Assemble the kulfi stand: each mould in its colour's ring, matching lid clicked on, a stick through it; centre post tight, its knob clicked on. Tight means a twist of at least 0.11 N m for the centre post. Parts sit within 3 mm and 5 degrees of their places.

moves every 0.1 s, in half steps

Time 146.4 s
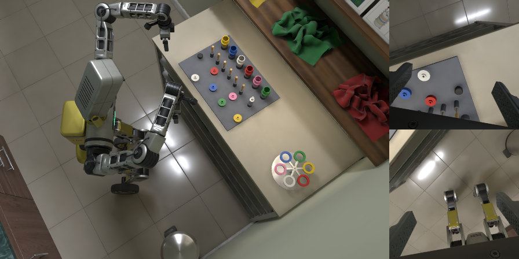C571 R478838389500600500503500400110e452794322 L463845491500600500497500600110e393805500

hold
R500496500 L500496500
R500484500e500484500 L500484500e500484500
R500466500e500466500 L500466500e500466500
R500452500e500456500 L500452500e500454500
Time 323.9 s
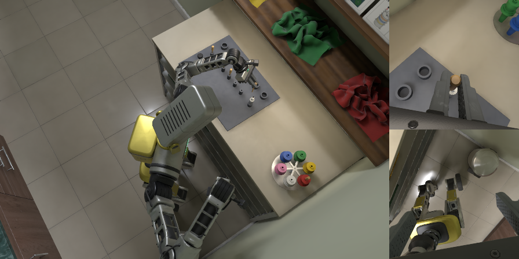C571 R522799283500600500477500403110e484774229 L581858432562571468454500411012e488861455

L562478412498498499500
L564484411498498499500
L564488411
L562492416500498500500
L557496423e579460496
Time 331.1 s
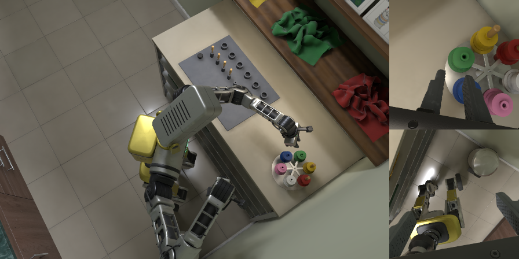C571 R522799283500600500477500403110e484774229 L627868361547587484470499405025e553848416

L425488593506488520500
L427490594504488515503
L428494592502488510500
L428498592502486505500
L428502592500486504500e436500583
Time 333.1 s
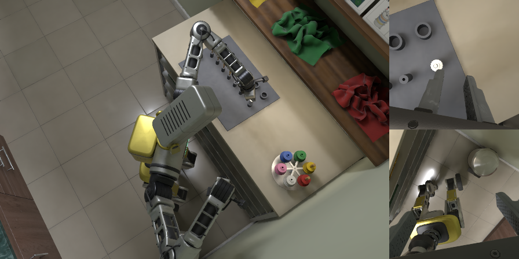C571 R522799283500600500477500403110e484774229 L577868422537593499498499400028e504791465

L448508567500490500500e434436486
L437512581502488496500
L433516590502490490500
L433520590503490484500
L436524589502490481500
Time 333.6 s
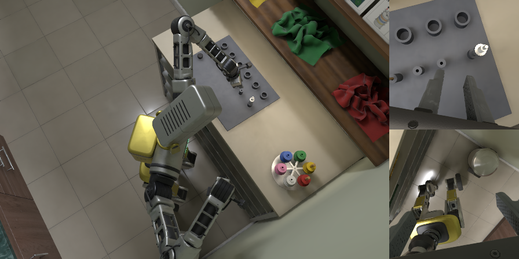C571 R522799283500600500477500403110e484774229 L561871444544590504508500400028e484775459

L436526588503488479500
L436530589504488477500
L438532584503490479500
L446528570502490481500
L458522554502492486500
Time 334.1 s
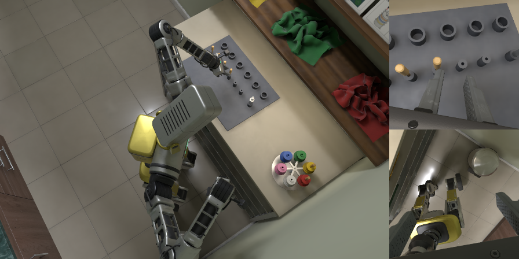C571 R522799283500600500477500403110e484774229 L545878466560579511517500402028e460784458

L474514532
L485508518501498498500
hold
hold
hold
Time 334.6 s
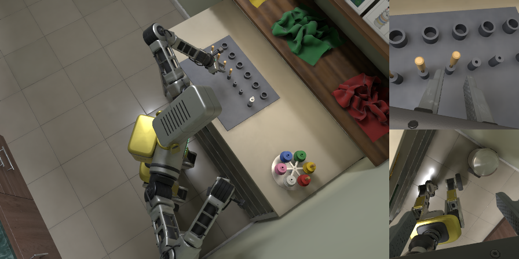C571 R522799283500600500477500403110e484774229 L541880470563577512519500402028e456787457

hold
L510508502
L522516505
L533526509
L538532508501498498500
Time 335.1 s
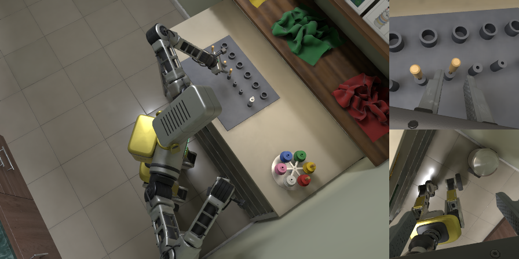C571 R522799283500600500477500403110e484774229 L546884472563577512519500402028e458791460

L535530509
L532526508
L524522506
L516516503
L506508501
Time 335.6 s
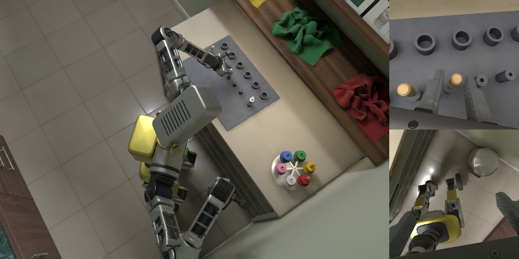C571 R522799283500600500477500403110e484774229 L552890473563576513520500402028e463801465

L502502501
L500500500
L500500500500500500472
hold
hold
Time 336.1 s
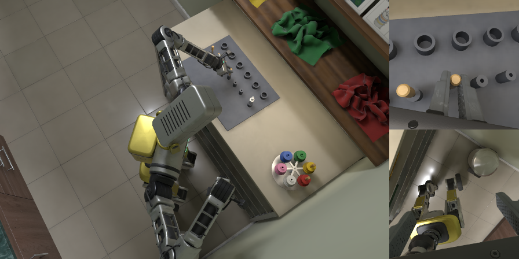C571 R522799283500600500477500403110e484774229 L553891473563576513520500402012e463802465

hold
L500498500
L500480500
L500458500
L498436499
L502422496500502500500e519404471
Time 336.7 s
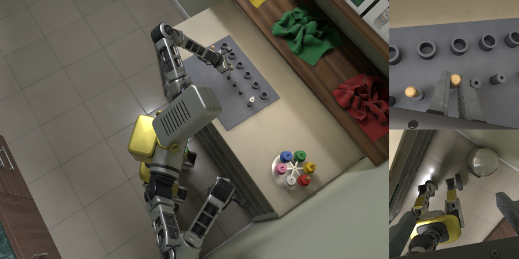C571 R522799283500600500477500403110e484774229 L552880473563576513520500402012e463793463

L513424475500506500500e527408470
L526438448500510500500e526434477
L538454425500516500500
L545470410500520500500
L547478401498522499500
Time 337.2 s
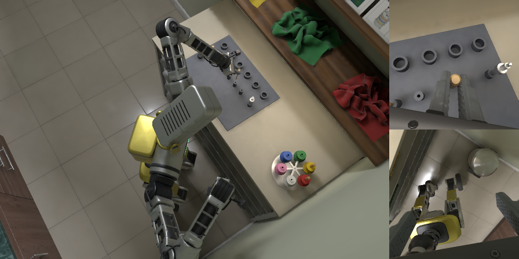C571 R522799283500600500477500403110e484774229 L561867456564577505507500400012e470778458

L548478399499522497500
L547476401501520498500
L549476401500520500500e551520519
L549478401498522499500e562522517
L548480399498522499500
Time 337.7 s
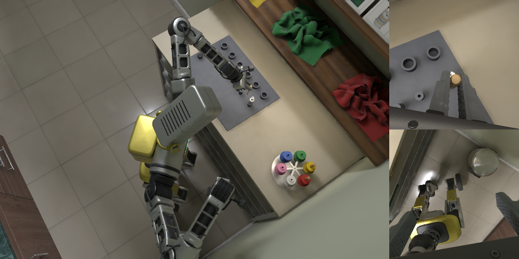C571 R522799283500600500477500403110e484774229 L575861429564576492487500401012e482783463

L548478399501522498500
L547480401501522498500
L549482401498520499500
L550484400498520499500
L548486403500520500500
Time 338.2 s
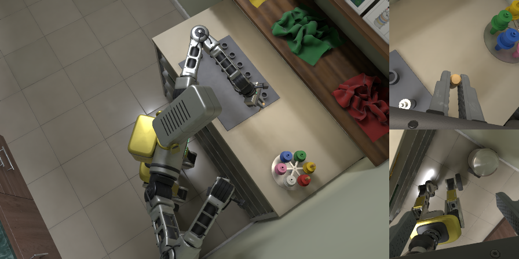C571 R522799283500600500477500403110e484774229 L588856402561576479468500405012e505805468

L545490406500520500500
L545492404499520497500e603632441
L547494401499520497500e599600426
L547496396501520498500e594572418
L547500396500522500500
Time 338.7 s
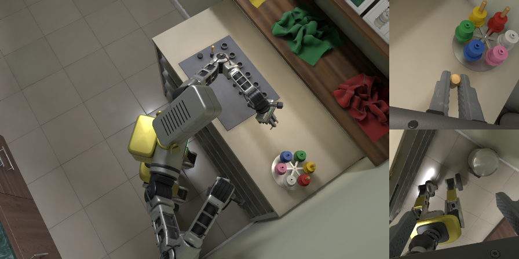C571 R522799283500600500477500403110e484774229 L600854375557576468451500413012e532837453

L547500396498522499500
L546500398498520499500
L546500398499520497500
L546500398499522497500
L548500399498522499500
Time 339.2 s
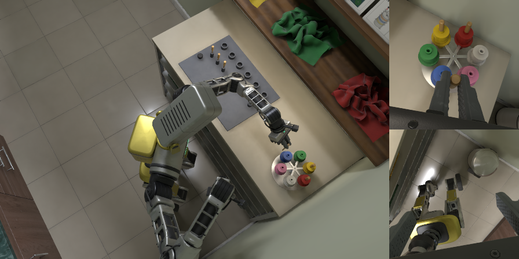C571 R522799283500600500477500403110e484774229 L613854348549576457434500425012e550843429

L547498401498520499500
L539500414498516499500
L530500433499514497500
L522500457498508499500
L512500479500504500500
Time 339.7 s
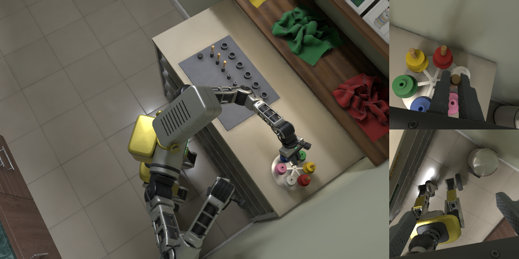C571 R522799283500600500477500403110e484774229 L622854330543576451425500434012e558840411

L505502494
L503500499
L500500500498500499500
L500500500
hold
hold
